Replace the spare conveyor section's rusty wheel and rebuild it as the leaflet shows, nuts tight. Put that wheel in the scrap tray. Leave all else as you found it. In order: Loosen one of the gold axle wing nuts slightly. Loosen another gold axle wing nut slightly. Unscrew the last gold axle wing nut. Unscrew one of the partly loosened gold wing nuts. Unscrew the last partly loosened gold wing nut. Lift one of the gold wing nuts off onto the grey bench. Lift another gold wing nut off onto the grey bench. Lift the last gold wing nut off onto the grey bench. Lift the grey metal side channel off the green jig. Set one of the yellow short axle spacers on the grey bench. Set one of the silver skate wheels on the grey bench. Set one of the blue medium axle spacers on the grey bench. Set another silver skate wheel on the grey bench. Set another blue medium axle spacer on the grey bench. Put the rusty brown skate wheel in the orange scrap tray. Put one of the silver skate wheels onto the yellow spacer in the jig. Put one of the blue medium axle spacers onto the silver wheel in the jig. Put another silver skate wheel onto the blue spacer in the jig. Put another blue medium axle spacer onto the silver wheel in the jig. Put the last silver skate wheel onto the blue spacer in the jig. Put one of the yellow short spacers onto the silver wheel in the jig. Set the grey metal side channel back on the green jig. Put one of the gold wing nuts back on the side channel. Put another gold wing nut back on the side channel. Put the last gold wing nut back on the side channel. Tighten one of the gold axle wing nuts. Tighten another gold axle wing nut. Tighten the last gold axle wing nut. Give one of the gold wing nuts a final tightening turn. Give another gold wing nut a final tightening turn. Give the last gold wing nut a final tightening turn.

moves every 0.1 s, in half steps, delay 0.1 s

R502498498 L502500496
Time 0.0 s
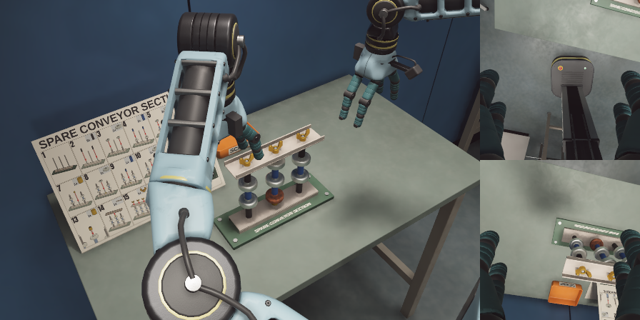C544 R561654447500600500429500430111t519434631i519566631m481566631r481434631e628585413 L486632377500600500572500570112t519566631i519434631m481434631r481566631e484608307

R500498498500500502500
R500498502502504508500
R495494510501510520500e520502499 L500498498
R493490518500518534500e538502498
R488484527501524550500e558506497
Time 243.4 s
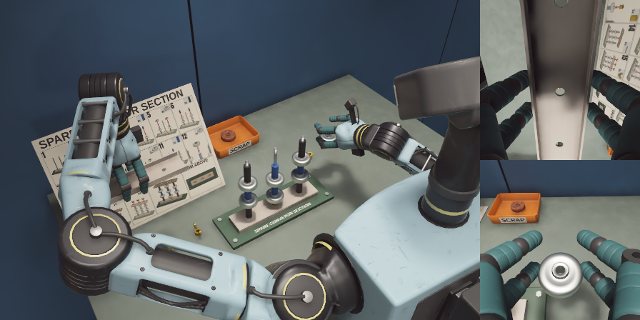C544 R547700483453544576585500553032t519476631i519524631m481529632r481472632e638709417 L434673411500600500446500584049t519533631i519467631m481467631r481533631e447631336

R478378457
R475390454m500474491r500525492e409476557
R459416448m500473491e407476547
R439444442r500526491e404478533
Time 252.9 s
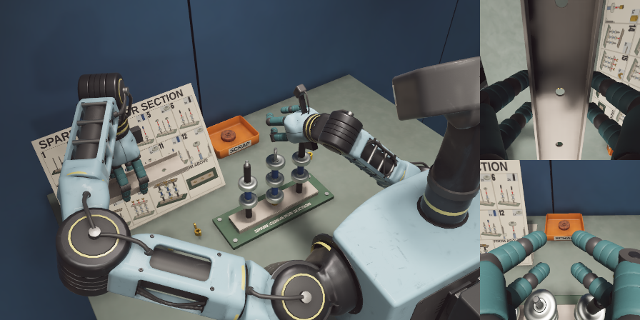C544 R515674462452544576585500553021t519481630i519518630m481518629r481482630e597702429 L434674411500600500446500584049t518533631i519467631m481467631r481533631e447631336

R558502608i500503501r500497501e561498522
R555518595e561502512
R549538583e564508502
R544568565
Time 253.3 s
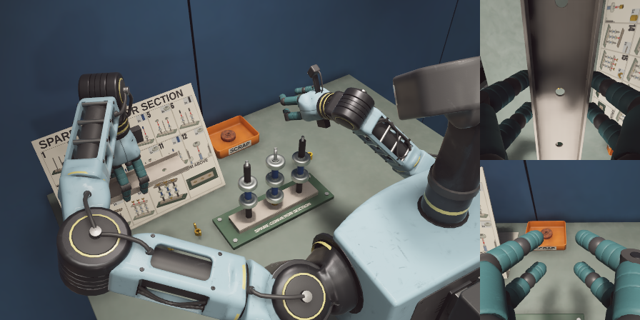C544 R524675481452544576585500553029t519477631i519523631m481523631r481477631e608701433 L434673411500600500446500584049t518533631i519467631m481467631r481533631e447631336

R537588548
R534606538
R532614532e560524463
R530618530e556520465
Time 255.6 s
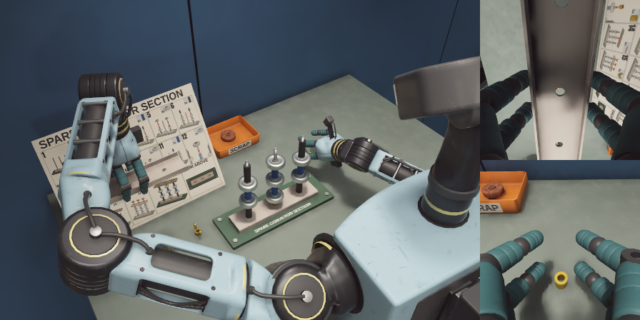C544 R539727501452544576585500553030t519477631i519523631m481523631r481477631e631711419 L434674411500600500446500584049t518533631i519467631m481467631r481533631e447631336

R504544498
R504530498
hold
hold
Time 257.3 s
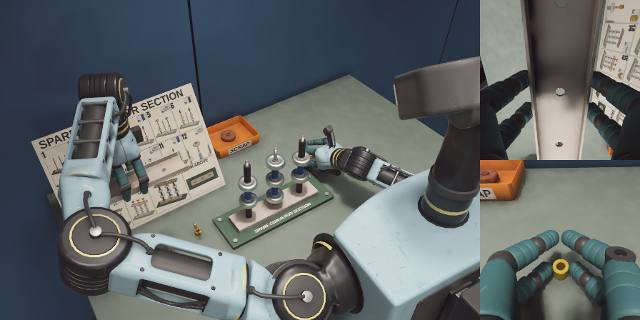C544 R539734501452544576585500553000t519492631i519508631m481517632r481485632e630712416 L434674411500600500446500584049t518533631i519467631m481467631r481533631e447631336

Rt500503498i500494497m500491497r500509497
Rt500507496i500488493m500485494r500516494
Rt500511494i500482490m500479490r500521490
Rt500505498i500492496m500488496r500511496
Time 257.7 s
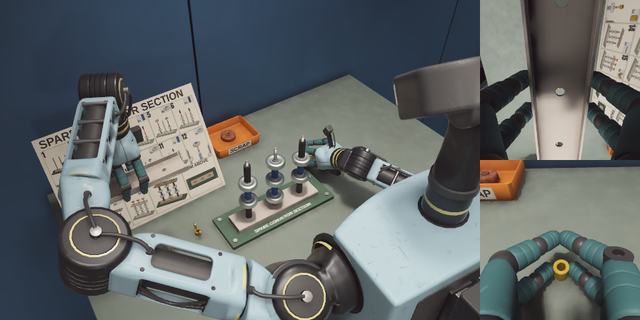C544 R539734501452544576585500553000t519494630i519506630m481515631r481488631e630712416 L434674411500600500446500584049t518533631i519467631m481467631r481533631e447631336

Rt500501500i500498499m500495498r500504499
Rt500499500i500499499
R502496498
R502476498i500498499m500494498r500505498
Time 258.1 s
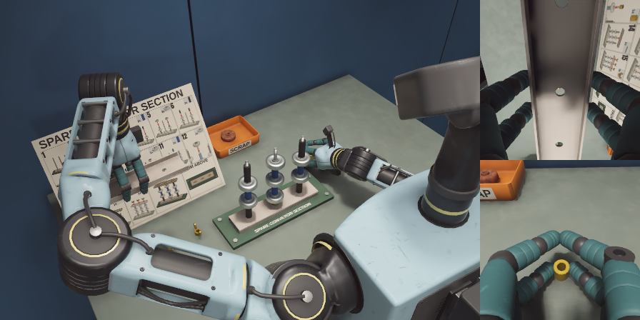C544 R539734501452544576585500553000t519493630i519507630m481516631r481487631e630712416 L434674411500600500446500584049t518533631i519467631m481467631r481533631e447631336

R500450498t500501499e507488520
R494418492e504484528
R489396483t500502499i500497499e496484532
R482384473t500502500e484486529
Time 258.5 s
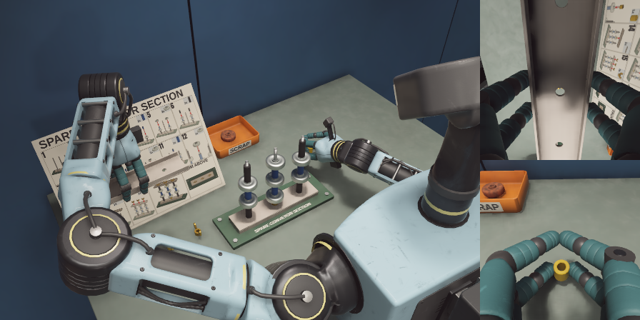C544 R538725500452544576585500553000t519493630i519507630m481516631r481487631e630711419 L434674411500600500446500584049t518533631i519467631m481467631r481533631e447631336

R478380467e472486530
R474378464e462486532
R474378464e452484535
R474378464e444480537
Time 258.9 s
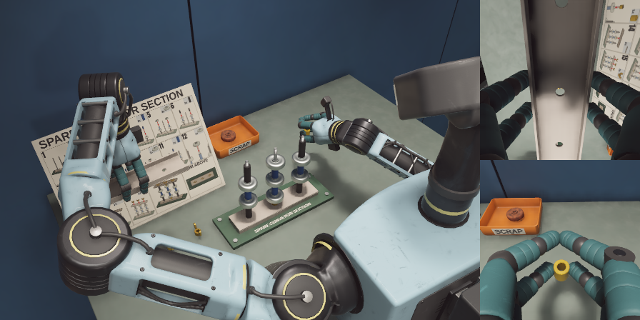C544 R534704495452544576585500553000t519493630i519507630m481516631r481487631e627708424 L434674411500600500446500584049t518533631i519467631m481467631r481533631e447631336

R474378464e438476538
R472388458e434474534
R471404450e434474528
R466430434
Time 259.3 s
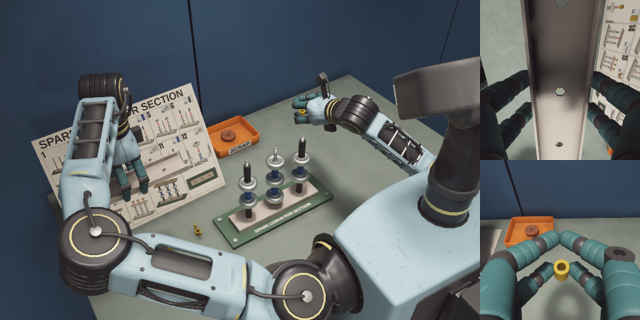C544 R529684488452544576585500553000t519493630i519507630m481516631r481487631e617705430 L434674411500600500446500584049t518533631i519467631m481467631r481533631e447631336

R461454418
R456476399
R452488391e439502482
R451496385e437500478
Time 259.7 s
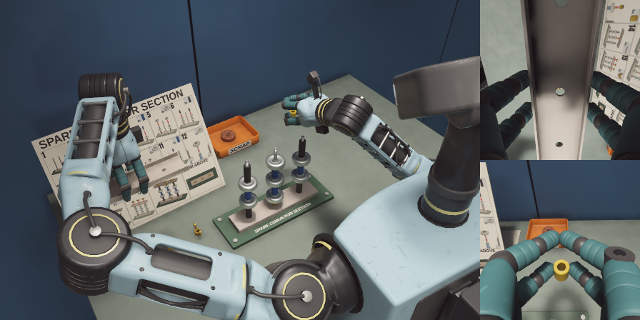C544 R522676476452544576585500553000t519493630i519507630m481516631r481487631e606703431 L434674411500600500446500584049t518533631i519467631m481467631r481533631e447631336

R452498387e437498476
R459500404e443498477
R468498424
R483500455
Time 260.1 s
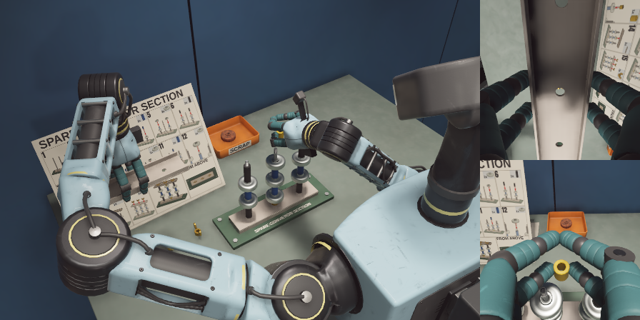C544 R513676455452543577585500553000t519493630i519507630m481516631r481487631e596703427 L434674411500600500446500584049t518533631i519467631m481467631r481533631e447631336

hold
hold
R504498498
R504498498
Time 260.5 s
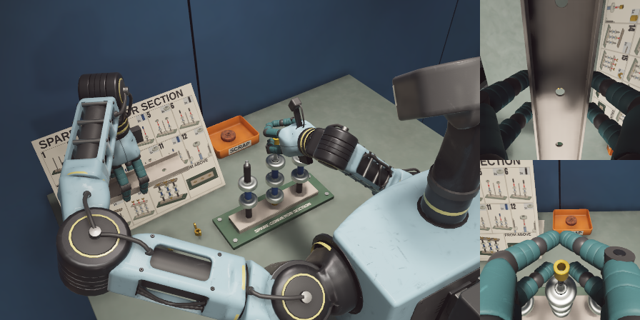C544 R511676451452543576585500553000t519493630i519507630m481516631r481487631e592703425 L434674411500600500446500584049t518533631i519467631m481467631r481533631e447631336

hold
hold
hold
R506500498
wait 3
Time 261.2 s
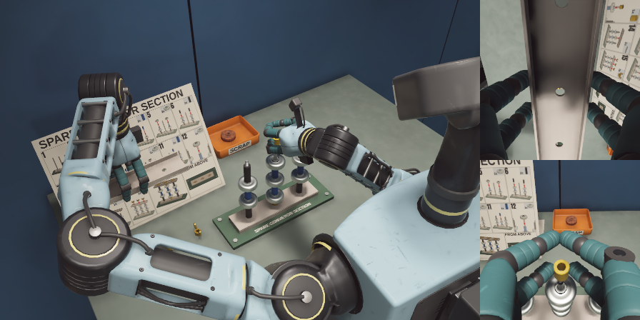C544 R511676451452544576585500553000t519493630i519507630m481516631r481487631e592703425 L434674411500600500446500584049t518533631i519467631m481467631r481533631e447631336

R502500500
R502504500
R502506498
R502508498
R502508498 Lt501481496i499531490m499530491r499470491
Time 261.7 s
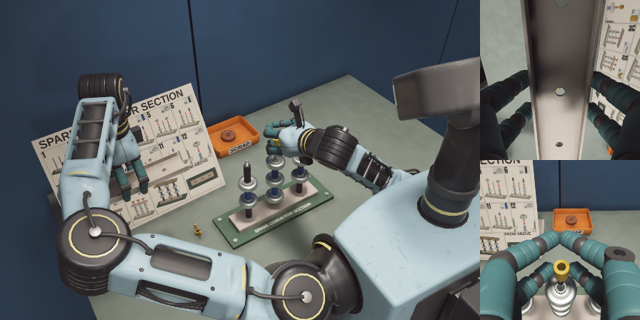C544 R511677451452544576585500553000t519493630i519507630m481516631r481487631e593703425 L434674411500600500446500584049t518533631i519467631m481467631r481533631e447631336

R502510498 Li499531490m499530491r499470491
R504510498 Li499531490m499530491r499470491
R504512498 Li499531490m499530491r499470491
R504512498 Li499531490m499530491r499470491
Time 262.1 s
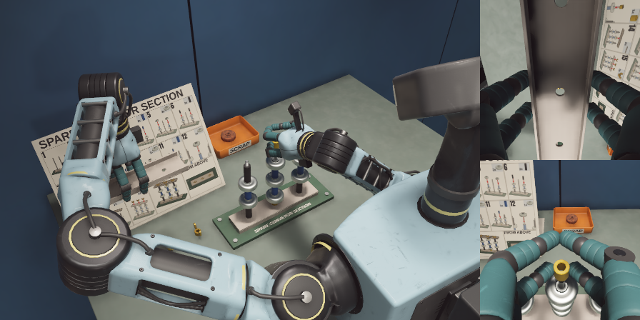C544 R511679451452544576585500553000t519493630i519507630m481516631r481487631e593704424 L434674411500600500446500584050t519533631i519467631m481467631r481533631e447631336

R504512498 Li499531490m499530491r499470491
R504510498 Li499531490m499530491r499470491
R504510500
R504512500
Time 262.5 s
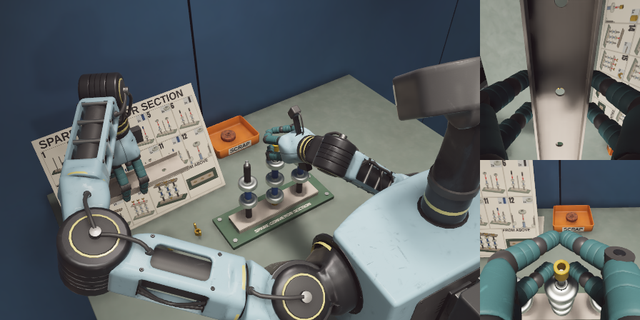C544 R511681451452544576585500553000t519493630i519507630m481516631r481487631e595705424 L434674411500600500446500584050t519533631i519467631m481467631r481533631e447631336

R504512498
R504510498
hold
hold
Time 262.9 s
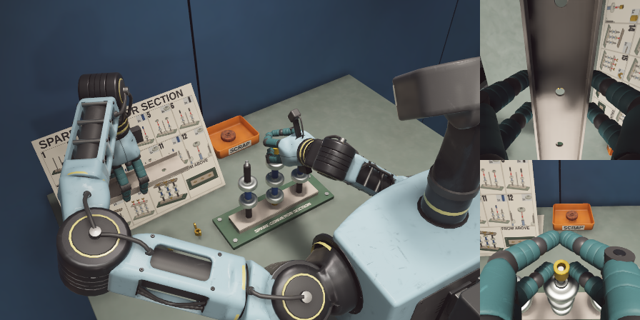C544 R511683451452544576585500553000t519493630i519507630m481516631r481487631e596706423 L434674411500600500446500584050t519533631i519467631m481467631r481533631e447631336

hold
R504508498
R504518498e510502503
R504522498
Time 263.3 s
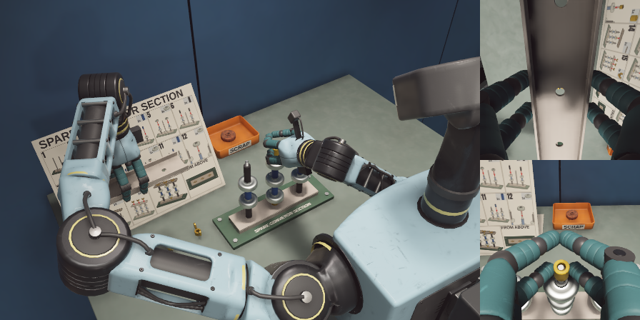C544 R511684451452544576585500553000t519493630i519507630m481516631r481487631e596706423 L434674411500600500446500584050t519533631i519467631m481467631r481533631e447631336

R502518498
hold
hold
R504500500
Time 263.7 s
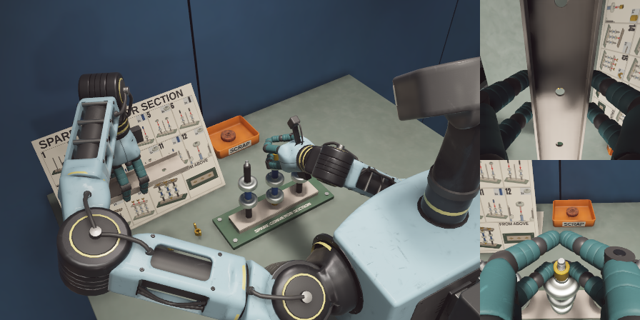C544 R511687451452544576585500553000t519493630i519507630m481516631r481487631e598707423 L434674411500600500446500584050t519533631i519467631m481467631r481533631e447631336

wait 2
R504498498
hold
Rt500497500i500502500m500497499r500501499
Rt500490501i500510501m500503500r500495500
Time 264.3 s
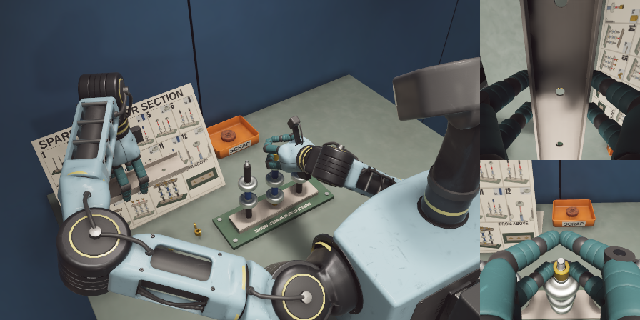C544 R511687451452544576585500553000t519493630i519507630m481516631r481487631e599707423 L434674411500600500446500584050t519533631i519467631m481467631r481533631e447631336

Rt500485501i500515501m500507500r500491500
Rt500487500i500514501m500508500r500491500
Rt500492500m500506500
Rm500503500
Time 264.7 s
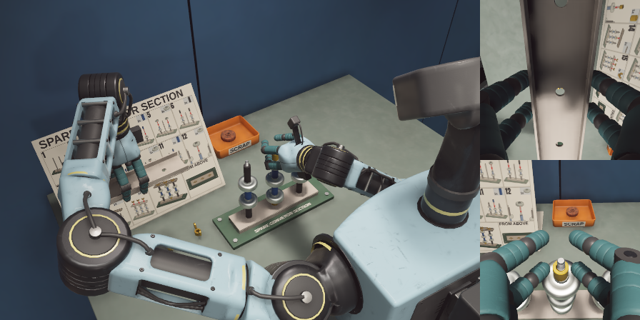C544 R511687451452544576585500553022t519480631i519518631m481521631r481480631e599707423 L434674411500600500446500584050t519533631i519467631m481467631r481533631e447631336

Rr500499500
hold
hold
R504478498
R504456500
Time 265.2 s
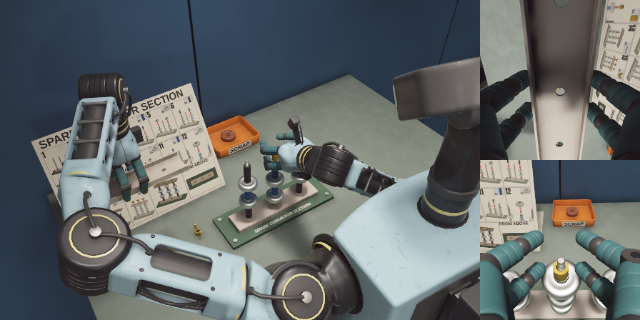C544 R511687451452544576585500553029t519477631i519523631m481523631r481477631e599707423 L434674411500600500446500584050t519533631i519467631m481467631r481533631e447631336

R506434502
R512430507e469472518
R527442522500500500500
R544462537 L508496500
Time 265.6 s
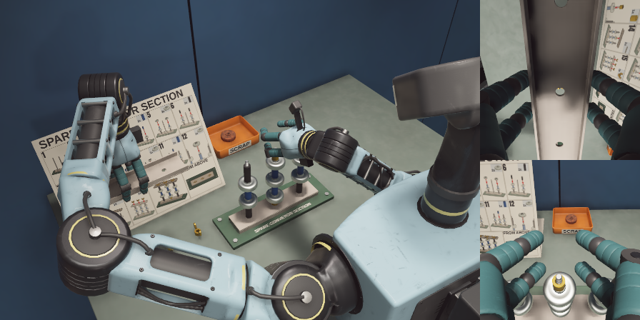C544 R511678452452544576585500553029t519477631i519523631m481523631r481477631e594704425 L434674411500600500446500584050t519533631i519467631m481467631r481533631e447631336

R563478556 L527496510
R578486571e563504522 L553496523
R588490579e575504522 L582498539
R591492583e581502519 L603500550
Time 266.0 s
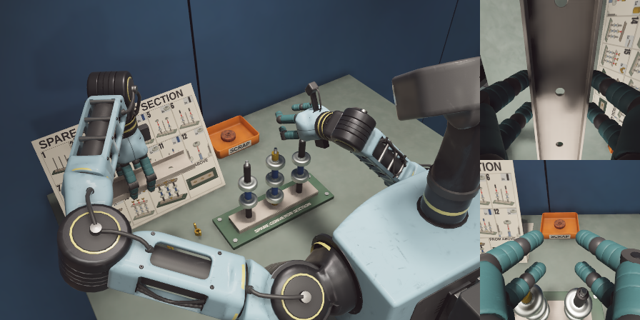C544 R522673462452544576585500553029t519477631i519523631m481524631r481477631e600704428 L439674413500600500446500584049t519533631i519467631m481467631r481533631e447630337

R591492583e579502513 L617500557
R591492583e578498510 L621500559
R591492583e576496506 L623502559
R591492583e572494504 L623502559
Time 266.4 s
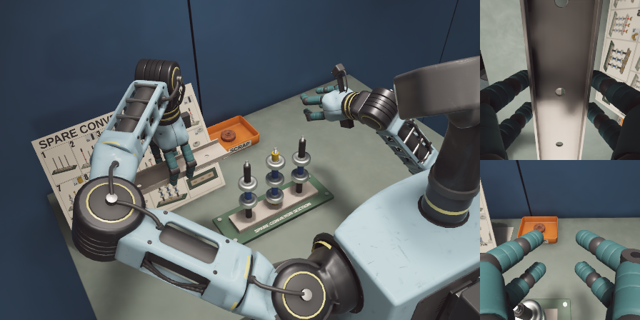C544 R538672477452544576584500554029t519477631i519523631m481524631r481477631e614704431 L459675424500600500446500584049t519533631i519467631m481467631r481533631e450627346

R591492583e568492502 L623502559
R591492583e564490500 L623502559
R589492581e558488499 L623502559
R588492579e552486499 L623500561502502500500
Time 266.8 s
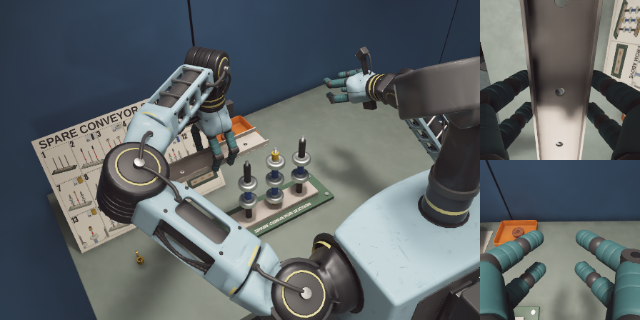C544 R553671492452544576584500554029t519477631i519523631m481524631r481477631e627703431 L480676434499600500446500584049t519533631i519467631m481467631r481533631e456623360

R574492566 L623502559
R559494551 L619502559
R534494528 L605504550
L590508541
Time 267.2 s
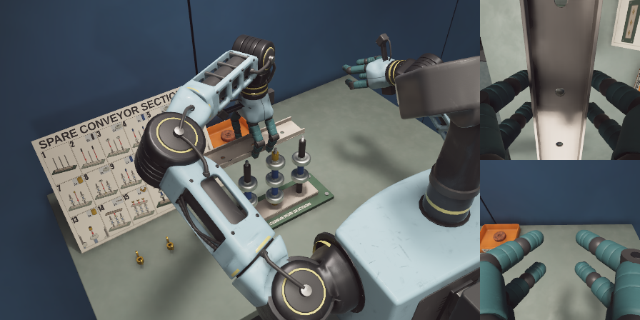C544 R566670504452544576584501554029t519477631i519523631m481524631r481477631e635701431 L501677446499600500447500585049t519533631i519467631m481467631r481533631e467622374

L561520528
R498498496 L537532516
L516526507
L504514500
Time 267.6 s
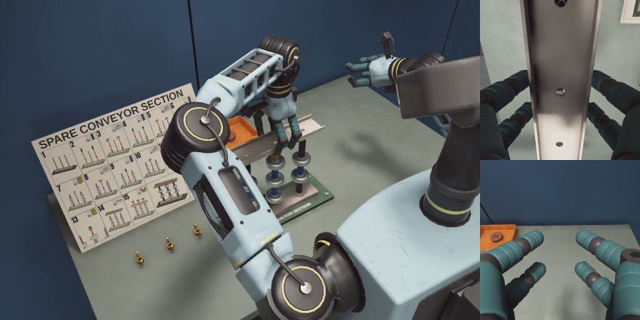C544 R567670505452544576585500553029t519477631i519523631m481524631r481477631e636700431 L512681451499600500447500585049t519533631i519467631m481467631r481533631e476623382

hold
hold
hold
hold
hold
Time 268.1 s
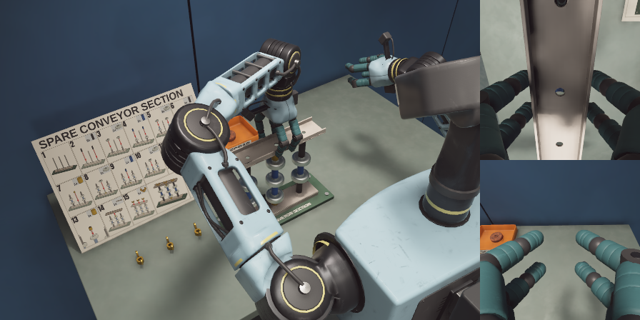C544 R567670505452544576585500553029t519477631i519523631m481524631r481477631e636700431 L512682451499600500447500585049t519533631i519467631m481467631r481533631e476624383

R498498496 L498496496
R496498494 L494496494
hold
hold
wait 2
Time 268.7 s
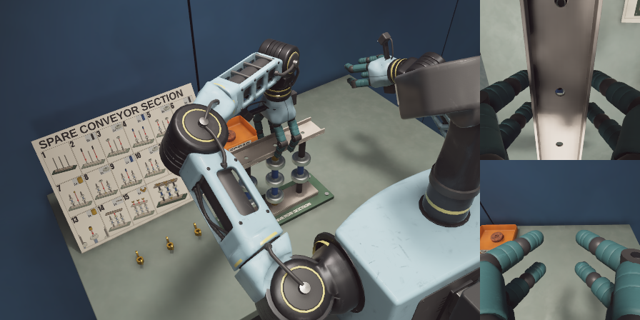C544 R566670505452544576585500553029t519477631i519523631m481524631r481477631e635701431 L512683451500600500447499585049t519533631i519467631m481467631r481533631e476624383

hold
L502500496
L502506496500502498500
L502508496
L500510498
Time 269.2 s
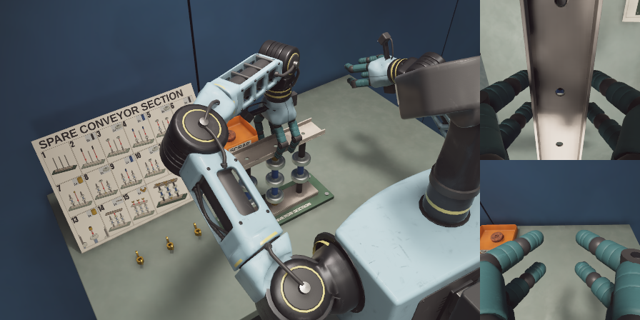C544 R566670505452544576585500553029t519477631i519523631m481524631r481477631e635701431 L512684451500600500447500585049t519533631i519467631m481467631r481533631e475625383

L500508496
L500508496
L500508496
L500510496
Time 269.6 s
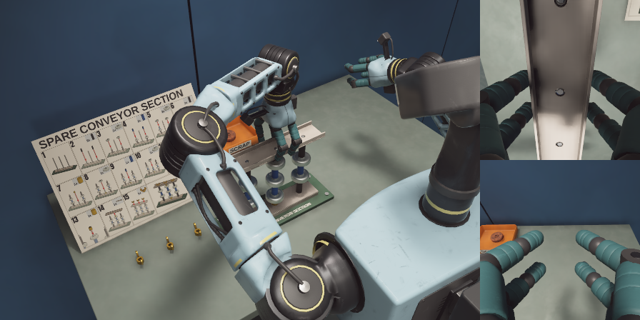C544 R566670505452544576585500553029t519477631i519523631m481524631r481477631e635701431 L512686451500600500447500585049t519533631i519467631m481467631r481533631e475626383

L500510496
L500508496
L498504496
hold
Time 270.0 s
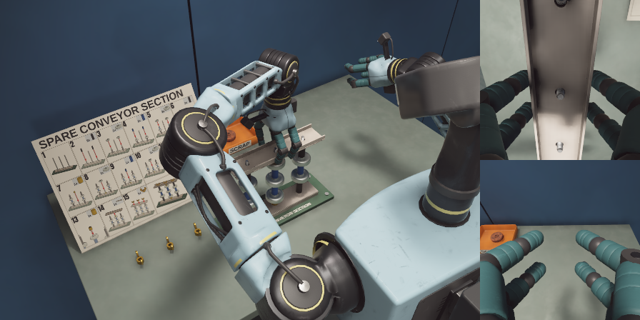C544 R566670505452544576585500553029t519477631i519523631m481524631r481477631e635701431 L512688451500600500447500585049t519533631i519467631m481467631r481533631e475627383

hold
L498502496t500490499i500516497m500516497r500484497
R498498498 Lt499500500i500499500m500499500r500499500
Lt500502500i500498500m500498500r500502500
L500500498t500504500i500496500m500496500r500504500
Lt500508500i500492500m500492500r500508500
Lt500508500i500492500m500492500r500508500
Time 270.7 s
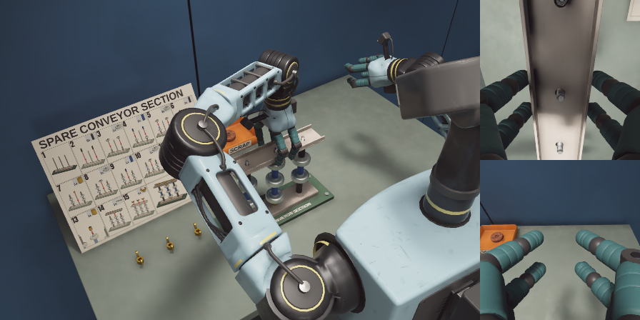C544 R566670505452544576585500553029t519477631i519523631m481524631r481477631e635700431 L512688451500600500447500585055t519536631i519464631m481464631r481536631e475627383

Lt500505500i500495500m500495500r500505500
Lt500501500
hold
hold
L498476496t500488500i500512500m500512500r500488500
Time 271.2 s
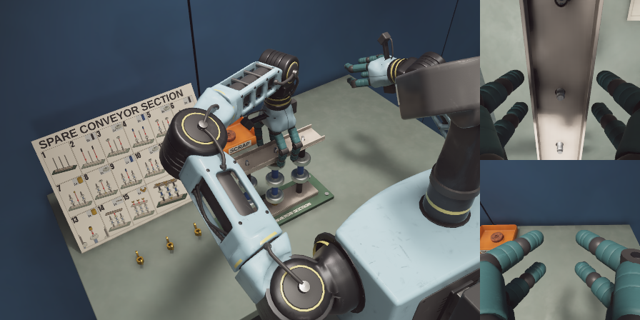C544 R566670505452544576585500553029t519477631i519523631m481524631r481477631e635700431 L512688451500600500447500585068t519542631i519458631m481458631r481542631e475627383

L496456496
L490444493t500488500i500512500m500512500r500488500
L477450487500506500500t500495500i500512500m500512500r500488500
L449468479500522500500t500503500i500512500m500512500r500488500e474488472
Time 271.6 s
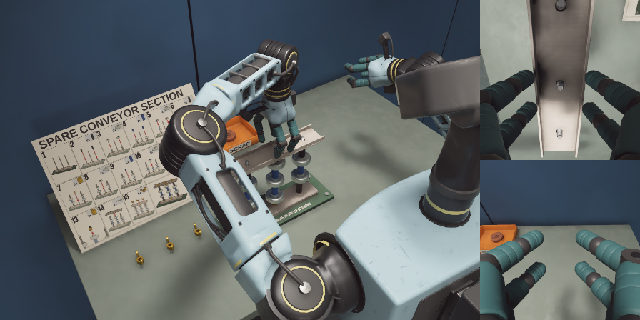C544 R566670505452544576585500553029t519477631i519523631m481524631r481477631e635700431 L512683451500600500447500585047t519531631i519468631m481468631r481532631e475625383

R498498496 L422484467500540500500i500512500m500512500r500488500
L396496458500552500500t500496499i500503499m500503499r500497499
L382498453500556500500t500484497i500513495m500513495r500487495
L377500451498558500500t500490500i500505500m500504500r500496500
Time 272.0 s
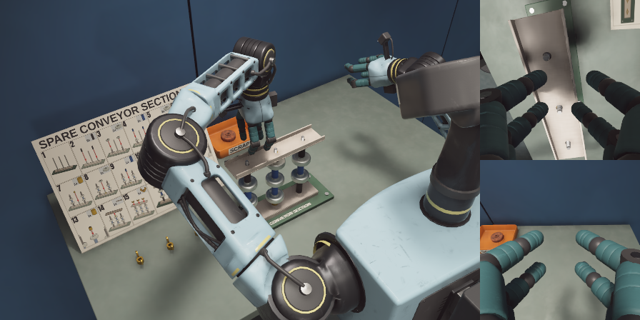C544 R566670505452544576585500553029t519477631i519523631m481524631r481477631e635700431 L497678445501600501469500595034t519530631i519480631m481480631r481520631e468624376

L377500451498558502500t500489501i500502501m500502501
L383506451500560502500t500498501i500499502m500499502r500501502
L388516454500560502500t500496500m500500501
L408542461500562500500t500495498i500508497m500508497r500492497
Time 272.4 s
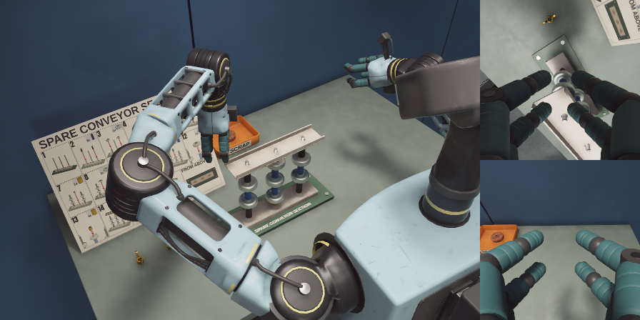C544 R566670505452544576585500553029t519477631i519523631m481524631r481477631e635700431 L476679437501600500505500600018t519518631i519484631m481484631r481516631e457627364

L428568470500562500500t500487495i500521491m500520491r500479491e474532470
L455596481500562502500t500498500i500504499m500504499r500495499
L477614489500560502500t500494499i500509497m500509497r500491497
L490626493500560502500t500506503i500488505m500491504r500510504
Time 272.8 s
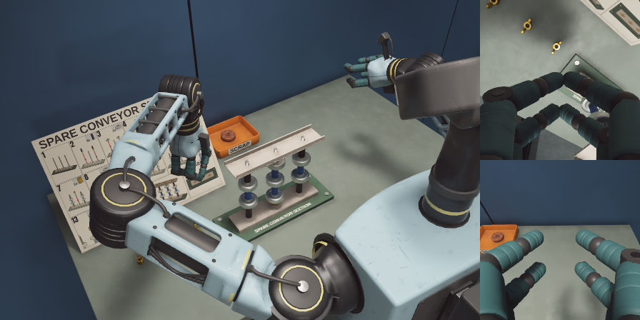C544 R566670505452544576585500553029t519477631i519523631m481524631r481477631e635700431 L464692432501600500541500591000t519511629i519495627m481493628r481507628e451633357

L494630494500558500500t500504502i500490504r500509503
L496630494502558500500
L496628494502558500500
L496610496502550500500
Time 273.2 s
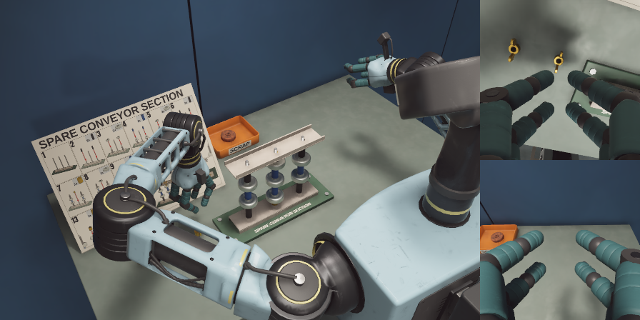C544 R566670505452544576585500553029t519477631i519523631m481524631r481477631e635700431 L462715432500600499571500571013t519515631i519486631m481486631r481514631e449643358

L498586496502540500500
L498550498
L502522498502510500500
hold
